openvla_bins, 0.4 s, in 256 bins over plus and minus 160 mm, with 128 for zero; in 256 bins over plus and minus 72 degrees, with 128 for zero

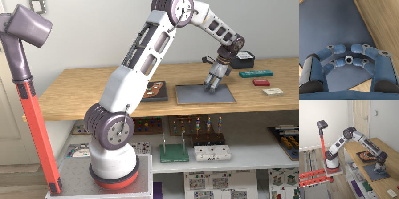R 288 -53 1193, -25 78 58, 50 -41 76, 10, tips 18 -14 130, 18 12 130, -18 15 131, -18 -17 131. Base. Camera 518, -5 -89 -45

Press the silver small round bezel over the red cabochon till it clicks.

128 126 127 128 128 128 15 128 130 127 128 126 127 128 126 127 128 130 127 128 128 128
